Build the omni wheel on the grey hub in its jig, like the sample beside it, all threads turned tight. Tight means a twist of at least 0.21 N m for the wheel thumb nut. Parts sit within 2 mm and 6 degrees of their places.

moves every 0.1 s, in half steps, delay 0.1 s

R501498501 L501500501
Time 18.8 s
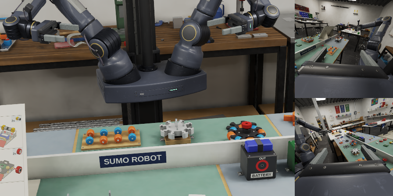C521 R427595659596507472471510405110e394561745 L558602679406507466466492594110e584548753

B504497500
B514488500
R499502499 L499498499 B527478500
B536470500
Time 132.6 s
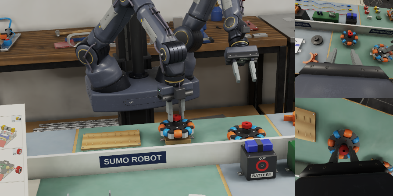C521 R516661607501600500598499518031e487566670 L579637626504565424400500494044e573548731

R497500503501626501500e541522524
R497498503501626501500
R497498503500624500500
R497498503500624500500
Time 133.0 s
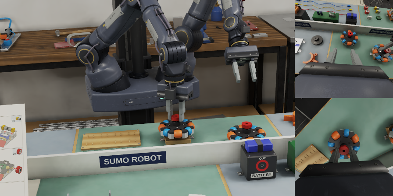C521 R516661607500600500576500435031e494570675 L579637626504565424400500494044e573548731

R497498503500626500500e537530520
R497498503501624501500
R497498503501622501508
R497498503500602500500
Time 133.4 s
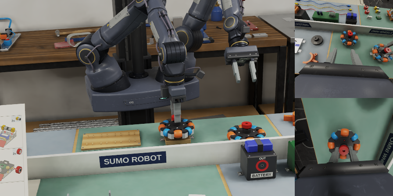C521 R516661607500600500497500400031e501575679 L579637626504565424400500494044e573548731

R497498503500578500500
R497498503500544500500
R497500500
R497500500500502500500
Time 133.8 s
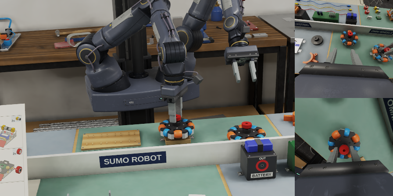C521 R516661607501600500453500412039e503577680 L579637626504565424400500494044e573548731

hold
hold
R499498501500500500500
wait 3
R496500501500472500500e500500497
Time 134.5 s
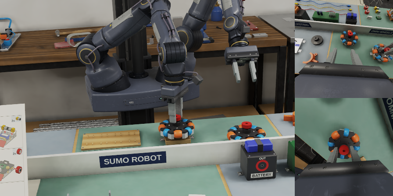C521 R516661607500600500452500412039e503577680 L579637626504565424400500494044e573548731

R496498501500442500500
R499498501500410500500
R499498501500388500500
R499498501500376500500e472478483
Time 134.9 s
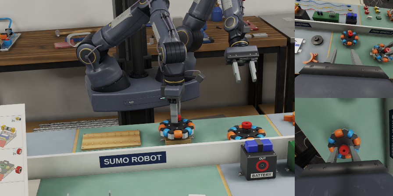C521 R516661607500600500496500400039e500574678 L579637626504565424400500494044e573548731

R497498500500374500500
R499498501500374500500
R497498500499374499500
R497498503500376500500e469480480
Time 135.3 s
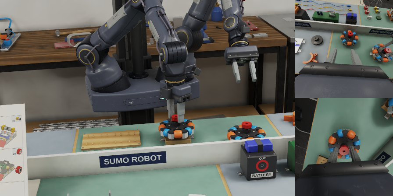C521 R516661607500600500576500435039e493569674 L579637626504565424400500494044e573548731

R497498503500376500500
R499500501500376500500
R497500500500376500500e466488474
R497498500500376500500
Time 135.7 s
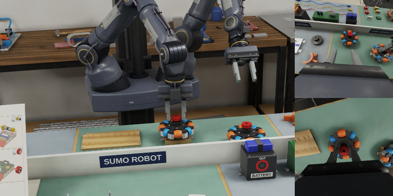C521 R516662607500600500599500517039e486566669 L579637626504565424400500494044e573548731

R499498501500374500500
R497498503500374500500e468492473
R497498503500374500500
R499498501500372500500
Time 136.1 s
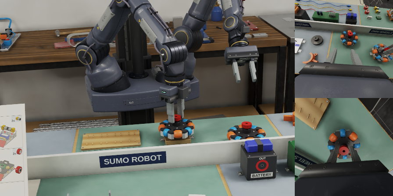C521 R516662607500600500548500588039e479564664 L579637626504565424400500494044e573548731

R497500500500376500500
R499498501500376500500e470502476
R497498503500374500500
R497498503500374500500
